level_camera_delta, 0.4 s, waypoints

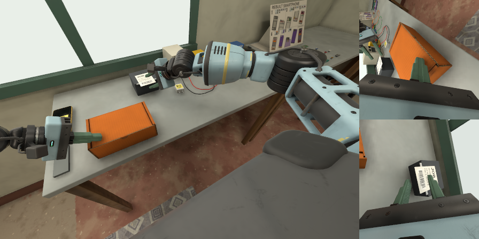R -133 344 518, -71 59 39, -31 -76 58, 41. L -269 365 232, 67 61 43, -37 77 -52, 0. Base. Camera 447, 0 76 64, 100 0 0

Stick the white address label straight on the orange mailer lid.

R491513523 L500505500501500500501 B500500500
